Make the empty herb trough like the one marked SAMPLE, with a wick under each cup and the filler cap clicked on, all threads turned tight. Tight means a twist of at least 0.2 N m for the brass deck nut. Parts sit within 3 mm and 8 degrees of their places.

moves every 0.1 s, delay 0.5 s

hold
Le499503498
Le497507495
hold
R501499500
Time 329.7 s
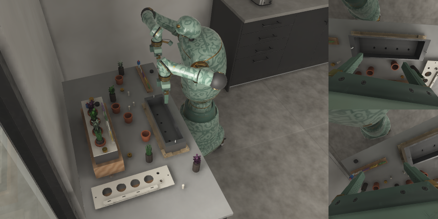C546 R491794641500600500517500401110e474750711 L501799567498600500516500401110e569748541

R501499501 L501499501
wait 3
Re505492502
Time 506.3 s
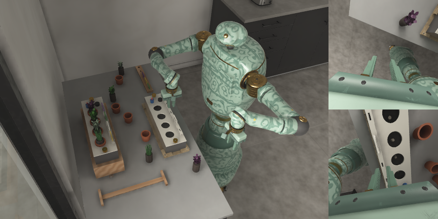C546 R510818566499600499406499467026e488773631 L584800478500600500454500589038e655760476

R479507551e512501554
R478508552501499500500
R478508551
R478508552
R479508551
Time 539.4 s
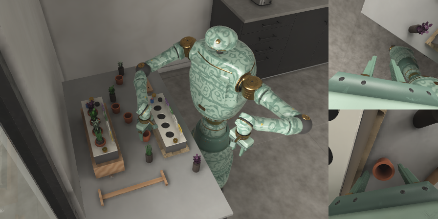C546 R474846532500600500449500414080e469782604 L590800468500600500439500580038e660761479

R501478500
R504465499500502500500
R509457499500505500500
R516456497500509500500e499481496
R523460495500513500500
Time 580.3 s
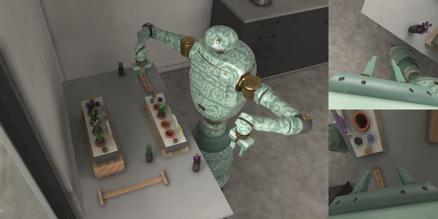C546 R466807612501600499406500466070e475762682 L590800468500600500439500580038e660760479

R471506550
R471507549
R472508548e510501507
R472508548
R472509548
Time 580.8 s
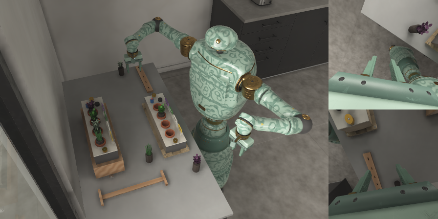C546 R450810638501600499406500466070e490760698 L590800468500600500439500580038e660760479

R471510549
R472512548
R472514547
R477516540
R485517527502500501500
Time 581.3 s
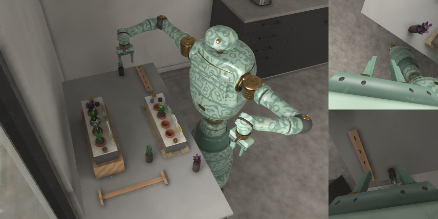C546 R435814664501600499406500466070e497759702 L590800468500600500439500580038e660760479

R492513515
R496506506
hold
R500500500
hold
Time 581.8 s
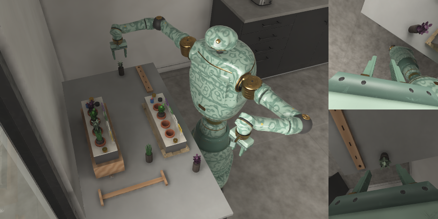C546 R422821686501600499406500466070e493760700 L590800468500600500439500580038e660760479

R501504496
R503511489
R503520487
R503530491
R502534496
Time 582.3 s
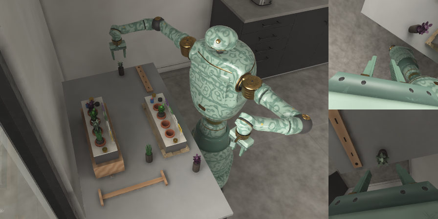C546 R420824689500600500406500466070e492760699 L590800468500600500439500580038e660760479

R501533499
R500527500
R500516500
R501508500
hold
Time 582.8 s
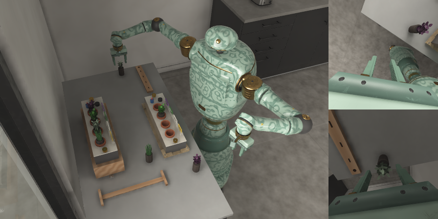C546 R421834684500600500406500466070e491761698 L590800468500600500439500580038e660760479

R500500500
hold
R500499500500500500460
R500499500500500500460
R500499500500500500460
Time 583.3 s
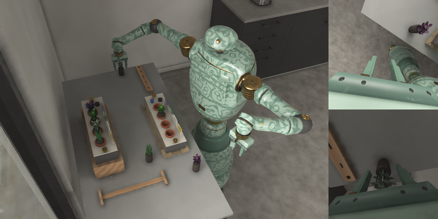C546 R422845684500600500406500466070e488763696 L590800468500600500439500580038e660760479

R500500500500500500461
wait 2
R501494500
R501483499
R506475490e510497509
R514473476e512498510
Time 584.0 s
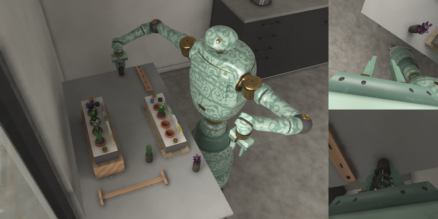C546 R421844684500600500406500466038e488763696 L590800468500600500439500580038e660760479

R520474465
R523476459
R525479456
R526481455
R526482455
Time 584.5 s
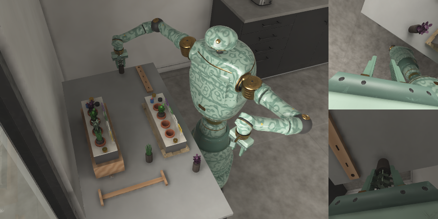C546 R423837681500600500406500466038e490762698 L590800468500600500439500580038e660761479

R526482455
R525483455
R526483454
R527483453
R526484454
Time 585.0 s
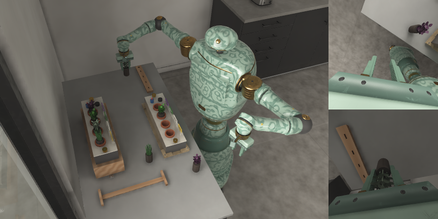C546 R436825659499600501406500466038e495760701 L590800468500600500439500580038e660761479

R526485454
R526485453499500500500
R526485453
R527485453e472500468
R526486454
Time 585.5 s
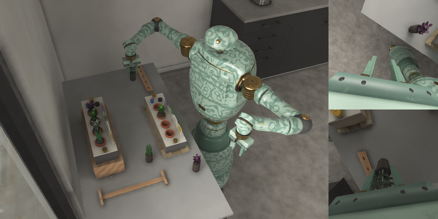C546 R450816635500600501406500466038e489760697 L590800468500600500439500580038e660761479

R526486454
R527488454
R526488455
R526488454
R527488453
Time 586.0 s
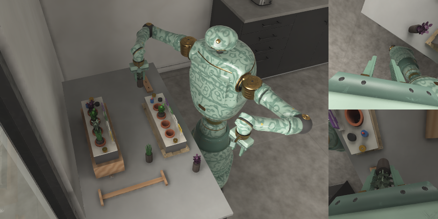C546 R464808610499600501406500466038e476762683 L590800468500600500439500580038e660760479

R527489453
R527489453
R527491454
R527492454
R527494452
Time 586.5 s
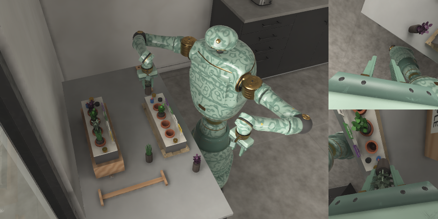C546 R478801586500600501406500466038e463761658 L590800468500600500439500580038e660760479

R526497453
R524504457
R520513465
R513524477
R504535490
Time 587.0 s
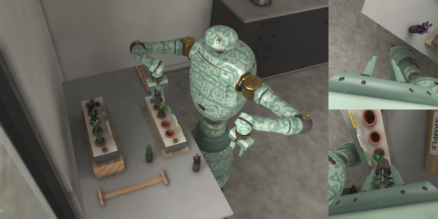C546 R493796560500600501406500466038e461759626 L590800468500600500439500580038e660760479

R500538499
R499532502
R499520501
R500509501
R500502501
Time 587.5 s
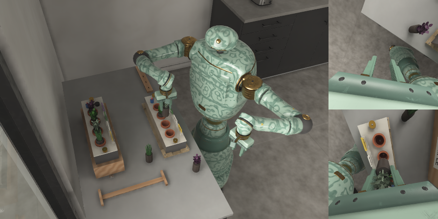C546 R504803542500600501406500466038e467760604 L590800468500600500439500580038e660760479

hold
hold
R500507501
R501516501
R501519501
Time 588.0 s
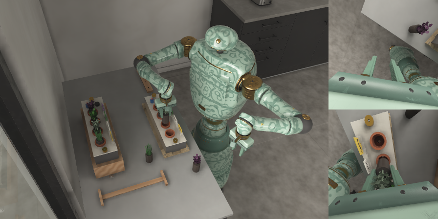C546 R503815542500600500406500466038e467769605 L590800468500600500439500580038e660760479

R500518501e501515502
R500517501
R500517501
R500516500
R500515500
R501512500
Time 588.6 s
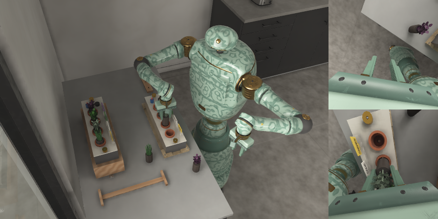C546 R503821542500600500406500466038e467773605 L590800468500600500439500580038e660760479

R501508501
R500504501
hold
hold
hold
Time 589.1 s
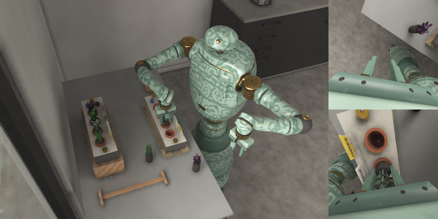C546 R503830542500600500406500466038e468779606 L590800468500600500439500580038e660760479

R500502501500500501520
hold
R500501500
hold
R500492500
R500480501
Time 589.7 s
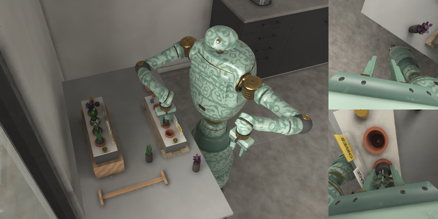C546 R503832542501600500406501466038e468780606 L590800468500600500439500580038e660760479

R500467500
R501455500
R501454500500500499500
R500463500e499480498
R500477501e500490498
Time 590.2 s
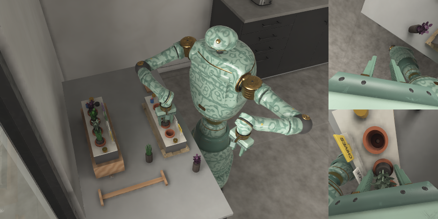C546 R503831542500600500406500466058e468780606 L590800468500600500439500580038e660760479

hold
R500498500
R500500500
hold
B500502502
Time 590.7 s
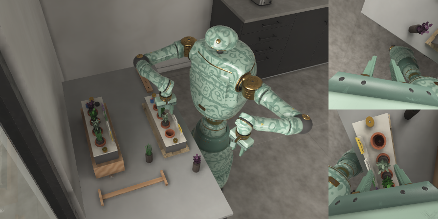C546 R503811542500600500406500466058e467767605 L590800468500600500439500580038e660760479

B500508507
B500516514
B499524522
B498532529
B498539534
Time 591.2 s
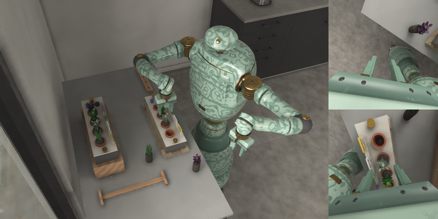C546 R503809543500600500406500466058e467766604 L590800468500600500439500580038e660761479

B498544539
B497547542
B497548543
B497548543
B498547541
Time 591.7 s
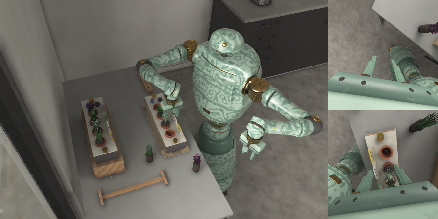C546 R514809530500600500408500461058e474766589 L605800461500600500435500576038e674761476

B498544538
B498538534
B498532529
B499525523
B500517515
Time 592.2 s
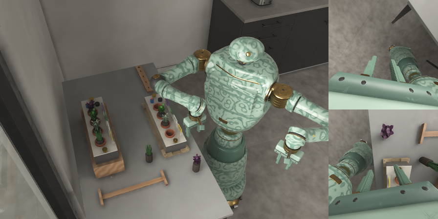C546 R543809502500600500415500447058e494766554 L644800448500600500424500565038e710761473

hold
hold
hold
hold
hold
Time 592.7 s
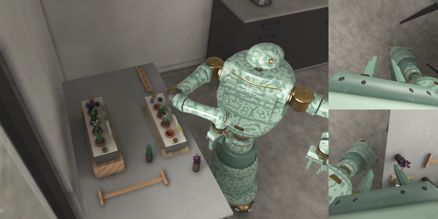C546 R569809483500600500422500437058e514766530 L675800441500600500417500555038e737761475

hold
hold
R488500503500501500500
R476500504500503500512
R463500506500504500500
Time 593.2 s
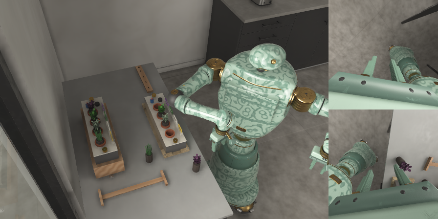C546 R571809482500600500423500436058e516766527 L677799441500600500416500554038e740761475

R454500508500505500500
R449500509500505500500
R449501508500505500500
R448501508500506501500
R449501508500506501500
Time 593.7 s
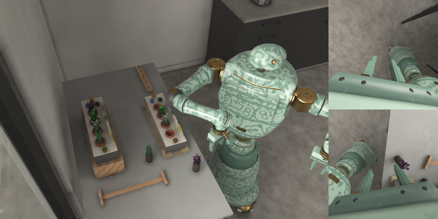C546 R566809482500600500422500438070e513766531 L678800441500600500416500554038e740761475

R449502509500506500500e488501529
R449503509500506500500e491502524
R448503509500506501500
R450503508500505501500
R449504508500505501500
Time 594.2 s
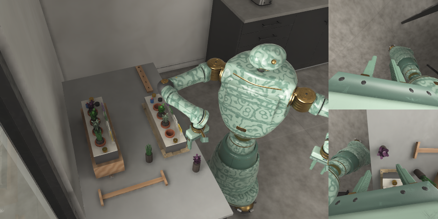C546 R539810486500600500416500446070e501764548 L678800441500600500416500554038e740761475

R448506508500506500500
R448507508500506500500
R450509508500505501500
R454513508500505501500
R462518506500504501500
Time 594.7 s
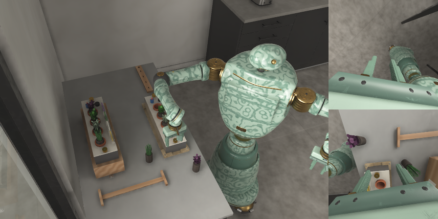C546 R512811490501600500411500455070e496764561 L677800441500600500416500554038e740761475

R477521504500503501500
R492520501
R499512500
hold
hold
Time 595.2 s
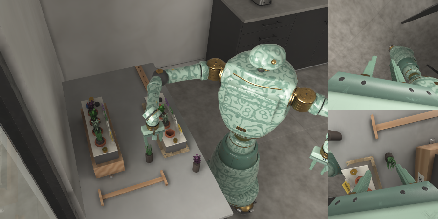C546 R485816494501600500407501464070e495765566 L677800441500600500416500554038e740761475

hold
hold
R501500500
R502500500
hold
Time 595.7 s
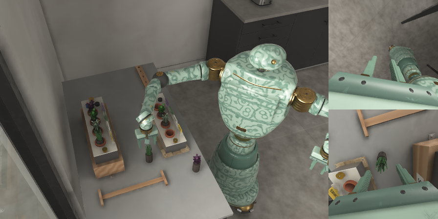C546 R479824495500600500406500467070e495768566 L678800441500600500416500554038e740761475

hold
R500499500
hold
R501504499
R503512496
R504523495
R503532497
R501534499
R500532500
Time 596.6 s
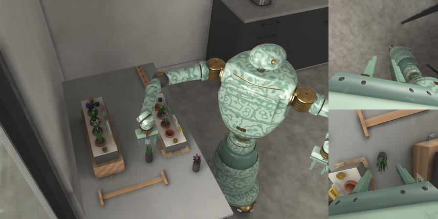C546 R479824495500600500406500467070e495768566 L677800441500600500416500554038e740761475

R500524500
R500514500
R500507500
R500503501
hold
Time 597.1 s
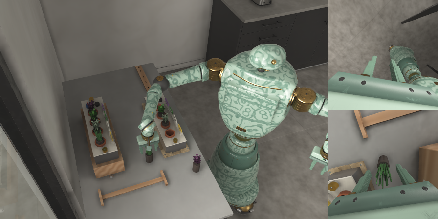C546 R480837493500600500406501467070e497774564 L677800441500600500416500554038e740761475

hold
R500499500500500501460
R500499500500500501460
R500499500500500500460
R500499501500500500490
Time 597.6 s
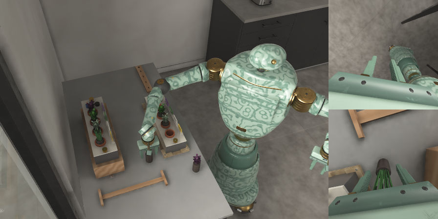C546 R480844493500600500406500467070e498778563 L678800441500600500416500554038e740761475

R501494501500500500490
R501485500500500500490
R504474503
R509464510
R516461518
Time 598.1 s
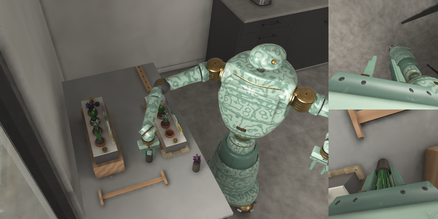C546 R480844493500600500406500467039e497778563 L678800441500600500416500554038e740761475

R522463523500500499500
R525469527
R528472529
R530474531
R531477532
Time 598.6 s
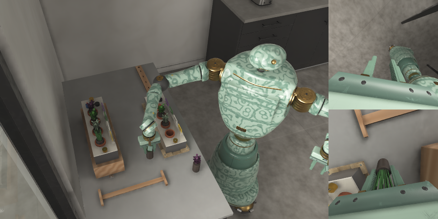C546 R482834495499600500406499467039e496773567 L677800441500600500416500554038e740761475

R531482533
R531489533
R526497527
R517506518
R509509509
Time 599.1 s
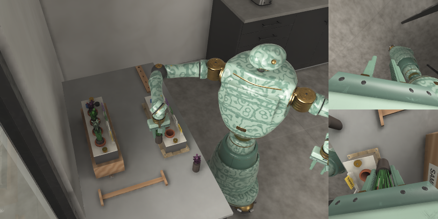C546 R495817509499600499406499466039e494766583 L677800441500600500416500554038e740761475

R503505503
hold
hold
R500508500
R499516500
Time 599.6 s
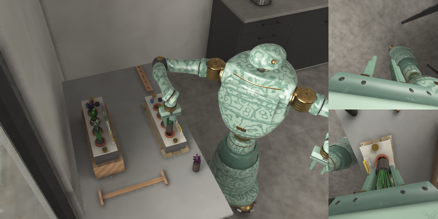C546 R509814524499600500406499467039e495764595 L678800441500600500416500554038e740761475

R499520500
R500518500
R500517500
R500517500
R500517500
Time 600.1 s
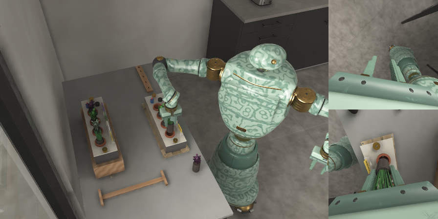C546 R510816525500600500406500467039e495765596 L678800441500600500416500554038e740761475

R500516501
R500512501
R500508501
R500504500
hold
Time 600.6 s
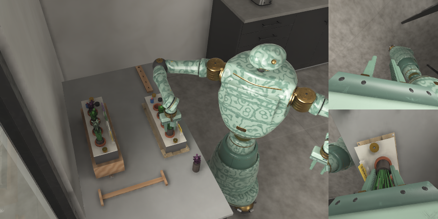C546 R510827524500600500406500467039e495768596 L678800441500600500416500554038e740761475

hold
hold
R500501500500500500519
hold
hold
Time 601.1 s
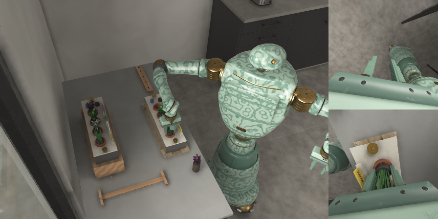C546 R510832524500600500406500467039e495770595 L678800441500600500416500554038e740761475

hold
R500493501
R500481501
R500467500
R501455500
R502451499
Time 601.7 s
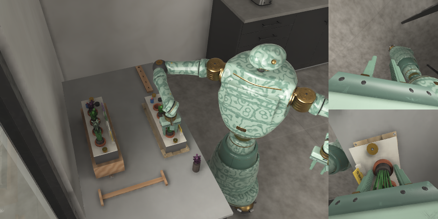C546 R509833524500600500406500467058e495770595 L677800441500600500416500554038e740761475

R502453497
R509464489500500500512
R519479475
R528492463
R532502458
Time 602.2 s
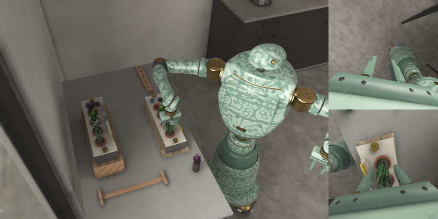C546 R509820524500600500406500467058e495766596 L677800441500600500416500554038e740761475

R533509458
R533512459
R532515459
R532519458
R530522460
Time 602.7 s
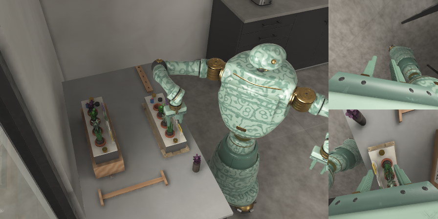C546 R517804515499600500406499467058e494762583 L678800441500600500416500554038e740761475

R529525463
R523527471
R514525483
R506517492
R502508498
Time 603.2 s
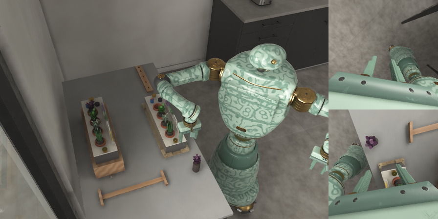C546 R534811493500600501406500467070e498767555 L678800441500600500416500554038e740761475

hold
hold
hold
hold
hold
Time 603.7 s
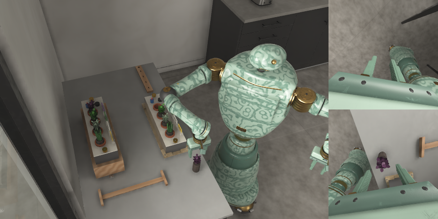C546 R545823480500600501406500467070e506774541 L678800441500600500416500554038e740761475

R499500501
hold
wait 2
R502508499
R504518497
R503528498
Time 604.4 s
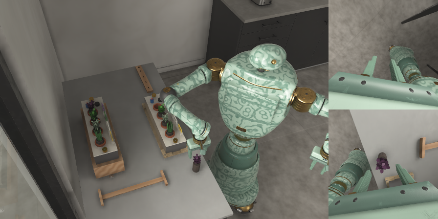C546 R544824480500600500406500467070e506774541 L678800441500600500416500554038e740761475

R502534499e505523502
R501534500
R500528501
R500519501
R500511500
R500505500
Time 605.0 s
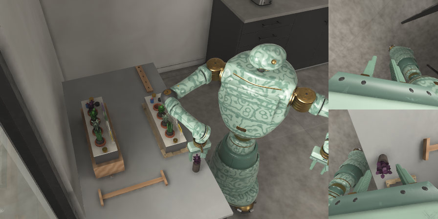C546 R545831479500600500406500467070e507778541 L678800441500600500416500554038e740761475

hold
hold
R500499501500499500460
R500499501500499500460
R500499500500500500460
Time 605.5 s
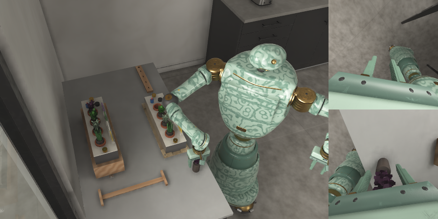C546 R546844478500600500406500467070e509786542 L678800441500600500416500554038e740760475

R500500500500500500461
R500498500
R500488501
R500475501
R499462502
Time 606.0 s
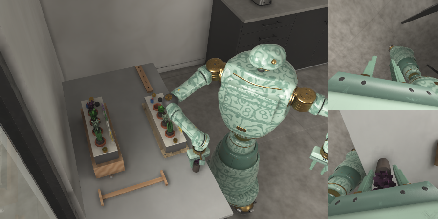C546 R546844479500600500406500466039e509786542 L678800441500600500416500554038e740760475

R497453505
R492451512
R488452520
R484457527
R480460532e484480530
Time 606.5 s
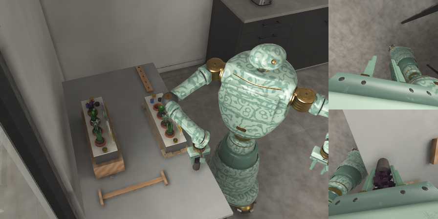C546 R545837479500600500406500466039e508783541 L677800441500600500416500554038e740760475

R478465535
R477469538501501500500
R476473540
R475477542
R474480543
